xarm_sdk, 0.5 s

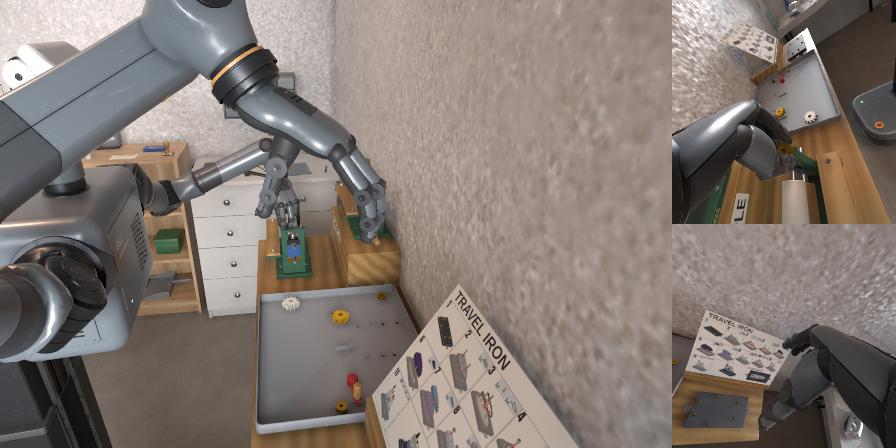R 411 -330 590, 0 0 -100, 91 -42 0, 96, tips 17 -13 122, 29 106 123, 6 107 125, -18 107 121. L 444 460 198, 1 0 -100, -28 96 0, 16, tips 17 -31 123, 25 -62 124, 6 -64 124, -14 -43 56. Base. Camera 339 -730 775, 20 87 -44, 97 -22 1
right.set_servo_cartesian([411.3, -329.9, 589.7, -179.9, -0.1, 65.0])
right.set_gripper_position(850)
right.move_thumb(16.8, -12.7, 121.9)
right.move_index(29.1, 106.0, 123.5)
right.move_middle(5.6, 107.0, 124.6)
right.move_ring(-18.0, 106.8, 121.1)
left.set_servo_cartesian([444.3, 460.1, 198.3, -179.8, 0.4, -163.7])
left.set_gripper_position(138)
left.move_thumb(16.9, -31.0, 123.1)
left.move_index(24.9, -62.3, 124.3)
left.move_middle(5.6, -64.0, 124.0)
left.move_ring(-13.6, -43.0, 56.2)
base.move(0.0, 0.0, 0.0)

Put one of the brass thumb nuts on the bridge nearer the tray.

right.set_servo_cartesian([412.5, -331.0, 589.0, -179.8, -0.1, 65.0])
left.set_servo_cartesian([445.7, 459.1, 198.4, -179.8, 0.1, -166.2])
left.set_gripper_position(208)
left.move_thumb(16.6, -26.0, 123.0)
left.move_index(25.1, -67.2, 124.4)
left.move_middle(5.6, -69.0, 124.1)
left.move_ring(-13.4, -42.6, 56.7)
base.move(0.1, 0.0, 0.0)
